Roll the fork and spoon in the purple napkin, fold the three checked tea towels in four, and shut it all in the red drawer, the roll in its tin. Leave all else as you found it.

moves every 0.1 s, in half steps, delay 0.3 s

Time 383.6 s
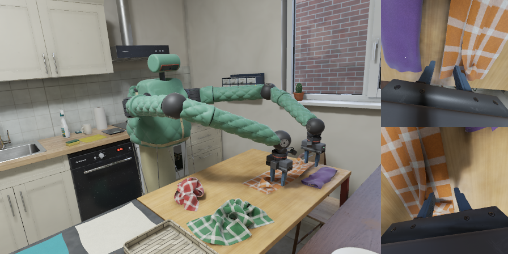C513 R595635514496600506560507420046e478530515 L657635561496600506440493579045e631540677

R497504500 L496502501
L497498500
hold
hold
hold
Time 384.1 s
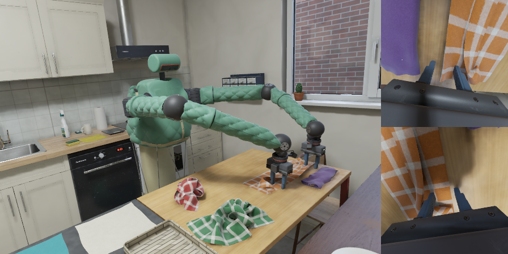C513 R595639514496600506560507420046e479532516 L657639561496600506440493579045e631541676

R496496501500500500494 L495496504502500499495
R494496505500500500488 L494496505502500499489
R494496505 L494494505
R494496505502500499492 L494494505500500500494
R493496504 L494496505
R493496504500500500494 L493496504500500500494
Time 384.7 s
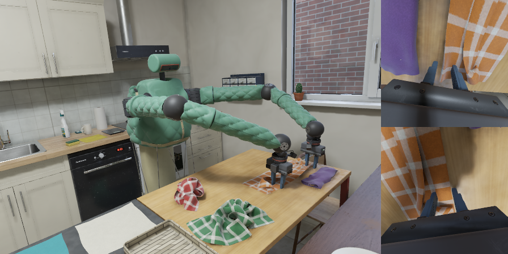C513 R595639515495600506560507420034e479532516 L657639562496600506440493579034e631541676

R494496505 L493496504
R494498505499500498493 L494496505499500498494
R494496505 L494496505
R491498505500500500494 L494494505500500500494
R493498504 L494494505
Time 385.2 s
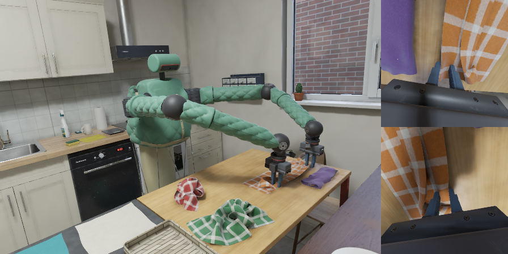C513 R594638516496600506560507420016e478532515 L656639563496600506440493579015e631541678

R493500504500500500495 L494496505500500500495
R494500505500500500495 L494496505500500500495
R494498505 L494496505
R493498504
L496496501
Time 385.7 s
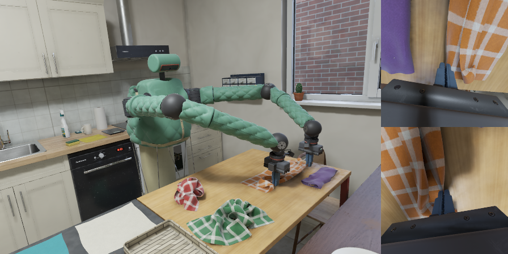C513 R593638517496600506560507420002e478531515 L655638564496600506440493579002e632540679

hold
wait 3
R496494501 L497492503499500498500
R494490502499500498500 L495486504
R495484504497500497500 L494482505497500497500
R494480505496500498500 L494478505497500497500
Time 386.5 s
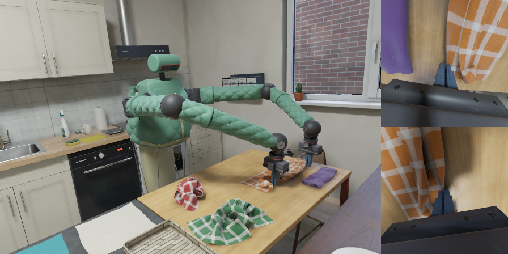C513 R592638517496600506560507420002e477530514 L654638565496600506440493579002e632540680

R494474505496500498500 L492474507496500498500
R492470507495500497500 L492470507495500497500
R491470505495500497500 L492470507496500495500e499492498
R490468506496498495500 L491466508496500495500e499488498
R485456513497498497500 L485456516
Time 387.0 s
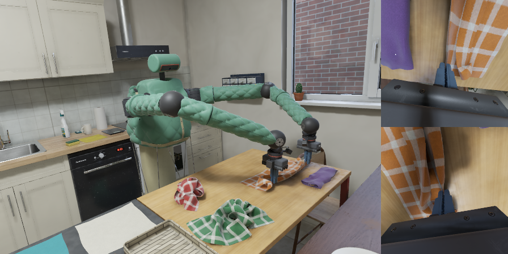C513 R592635518497600503560504420002e476527514 L654634566498600503440496580002e633539684

R480444520499498498500 L477444525499498498500
R479438524500496500500e497474503 L473438529500496500500
R477438525 L473438529
R479440524500498500500 L474440528501498502500
R477444523500498500500 L476442527501496502500
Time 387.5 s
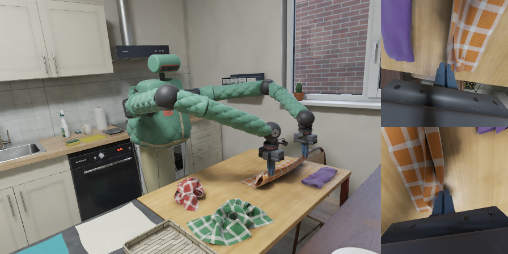C513 R589625521500600500561500421002e471518513 L651624569501600500439500579002e633533691

R477442523 L474442525e498480515
R474446528 L473446529
R473446529e495478504 L473446529
R474446528e495478504 L474446531
R476448527e495480504 L473448529500500500500
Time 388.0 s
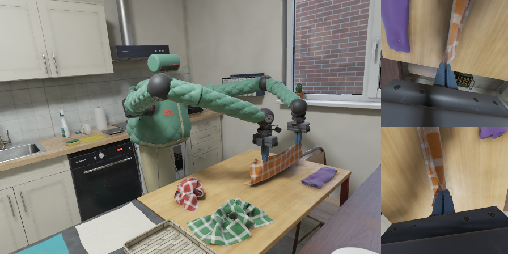C513 R584609528500600500563500422002e465507512 L644609577500600500437500577002e633526701

R473452527e495484504 L474450528
R477454523 L477456525
R482464519 L480462520
R485472513 L483472515
R488480511 L488478511
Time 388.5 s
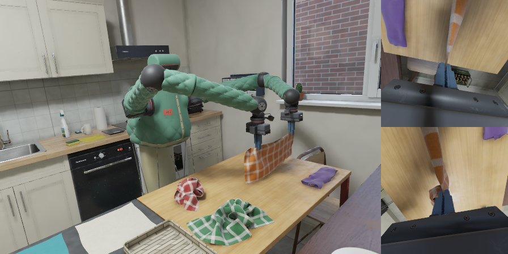C513 R577596535500600500563500422002e459497513 L638596585500600500437500577002e632521711

R491488505 L492486507
hold
hold
hold
hold
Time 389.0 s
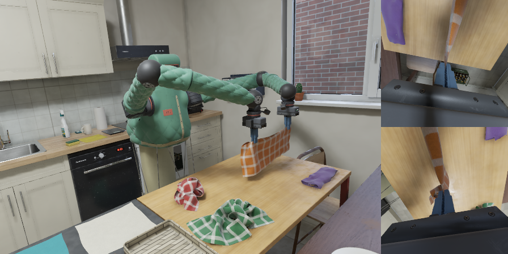C513 R574590539500600500563500422002e456494513 L635589589500600500437500577002e632520715

hold
L494496500
hold
hold
hold
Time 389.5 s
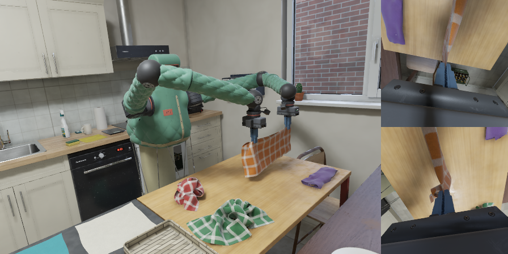C513 R574590539500600500563500422002e456493513 L635590589500600500437500577002e632520715

hold
hold
hold
hold
hold
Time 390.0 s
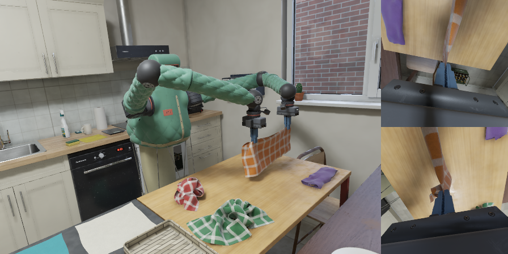C513 R574590539500600500563500422002e456493513 L635590588500600500437500577002e632520715

hold
hold
hold
hold
hold
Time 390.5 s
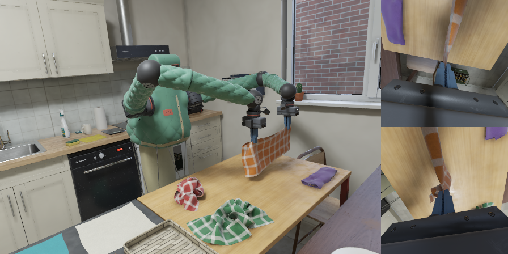C513 R574590539500600500563500422002e456493513 L635590588500600500437500577002e632520715

hold
hold
R490496501500496500500 L490496498
R483498499500492500500 L482498497
R478500496500492500500 L476498497
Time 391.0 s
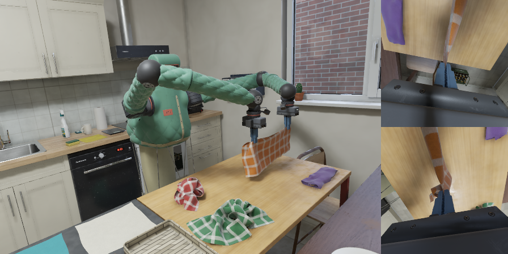C513 R574590539500600500563500422002e456493513 L635590588500600500437500577002e632520715

R472500495500490500500 L473500497
R465500493500486500500 L466502495
R458502492500484500500 L459502493
R455504491500484500500e478512487 L457502493e502498475
R457504493500482500500e478510487 L457504493e502496475
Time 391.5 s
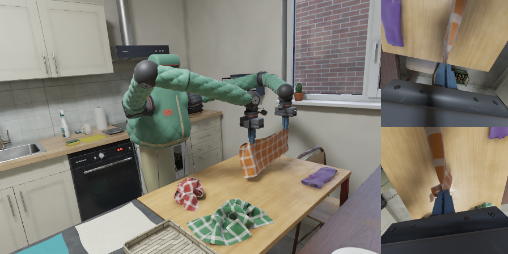C513 R570590538500600500568500427002e452494512 L631590588500600500437500577002e632520714

R457502493500482500500e478512487 L458504492
R458506494500482500500 L461506495
R476518503500480500500 L476518503
R494532511500478500500 L494530511
R503540516500478500500 L503540516
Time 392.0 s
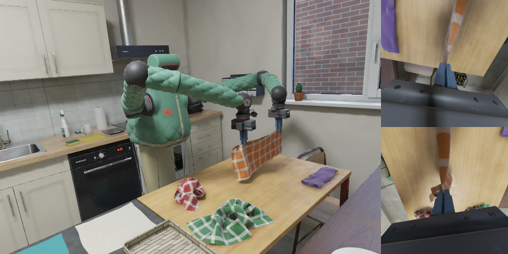C513 R561592536500600500578500437002e443494508 L621592586500600500437500577002e632519711

R507538517500478500500 L507538517
R514528519501486502500 L516528518e502512499
R524518521503496503500 L524516521501500502500
R530514522504500502500 L530512522503500503500
R531514523504500502500e553524512 L533512522504500502500
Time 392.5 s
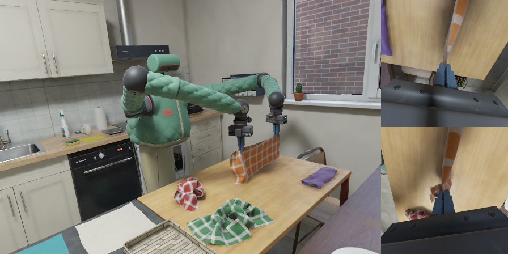C513 R558599538500600500588500453002e444500506 L618599588500600500437500577002e633523713

R533514522503500503500 L533514522504500502500
R530514519503500503500 L531514520505500503500
R527520506505504503500 L528520507507500505500
R522526489507506505500 L522524489507500505500
R520530480508508506500 L518528479507500505500
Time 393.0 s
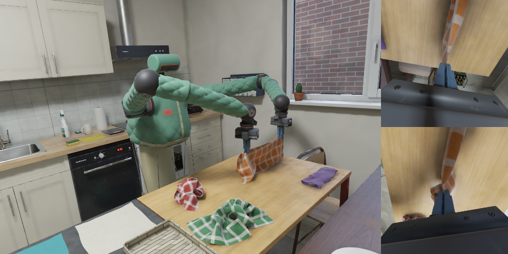C513 R566605544497600503590504457002e454503509 L627605594498600503437497578002e632525717

R520530480508508506500 L518528479508500506500
R520528483507508508500 L520526483508500506500e504512444
R518526484507508508500 L519526486508500506500e502512442
R521526484507508508500 L521528484508500506500e503518439
R518526481505508506500 L520526483508500506500e501520438
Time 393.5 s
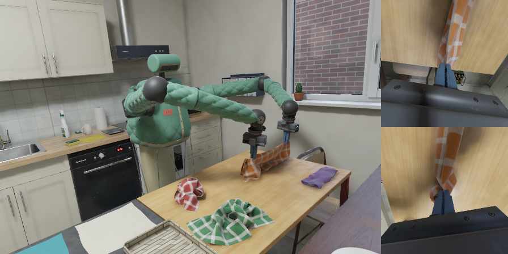C513 R574613542492599510587512453002e462512509 L634613591492599509437488577002e633528710

R520524477505510506500 L519522476507500505500
R517522474507510508500 L517520474508500506500
R519516473506510510500 L516516473508500506500
R516518473506512510500 L516516473508500506500
R517518474505512509500 L517518474508500506500
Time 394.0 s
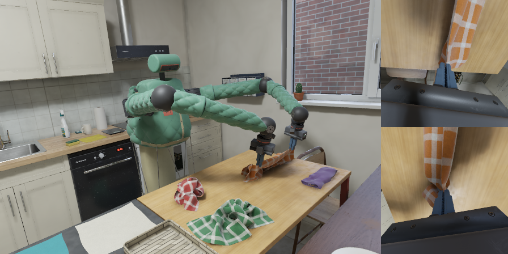C513 R580621537486598517582521447002e469521511 L641621586486598517438478576002e634531699

R517518474505510509500 L517516474510500505500
R519518473506510510500e548550527 L519518473511500506500e487528416
R517518474508512509500e550550530 L519516473509500508500e488528420
R516516473505510509500 L516512473508500506500e485530423
R516510473504508507500 L514510474507500505500e484528424
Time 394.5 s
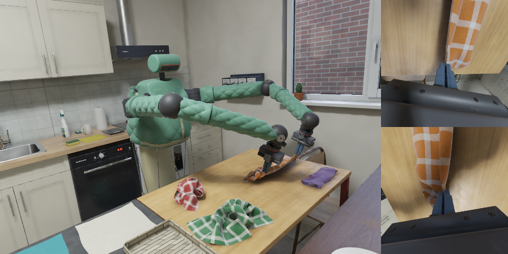C513 R585627529479595525574532440002e476530514 L646627579480595525440468573002e633535685

R516508476504508507500 L516508476507500505500
R514508474502508509500 L516508476507500505500
R513508478502508509500 L513506475505500503500
R508506482502506506500 L511504482505500503500
R507502486503504503500 L507502486
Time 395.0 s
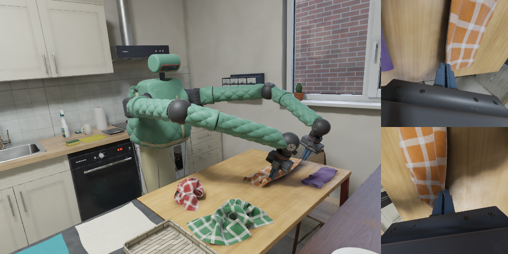C513 R590631522474591532566541437002e484538519 L651631572474591532442459571002e630539670

R504500489503504503500 L503500492501500502500
L499498496
hold
hold
hold
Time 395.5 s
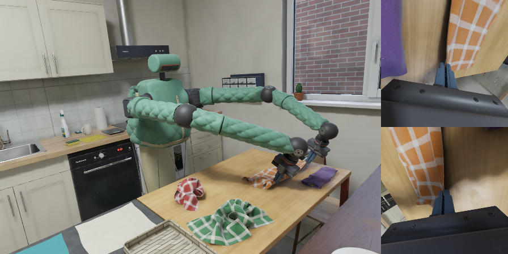C513 R594634517471588536559547434002e490544523 L655634566471589536444454569002e627543661

L498496501
hold
L498496501
L498496501
L498496501
L498496501
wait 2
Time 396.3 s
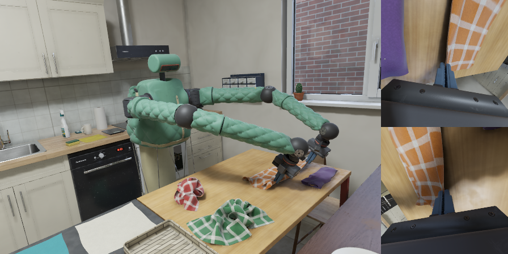C513 R594634517470588537559547434002e491544523 L655634566471589536444454569002e627543661

hold
R499502496 L499502498503500500500
R502506493 L500506494
R503510492498500501500 L502508493
R501508492498500501508 L502506493501500502508
R499502496 L502502496
hold
R496496501
